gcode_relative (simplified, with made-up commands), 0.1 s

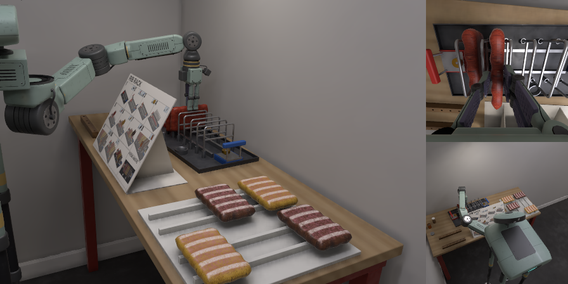R 794 184 130, 0 0 -100, 11 -99 0, 25. Base. Camera 218 -1184 505, 42 84 -34, 90 -43 5

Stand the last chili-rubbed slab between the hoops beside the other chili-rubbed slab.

G91 G1 X0.2 Y-0.1 Z-0.6 A0.0 B0.0 C0.0 S34.9
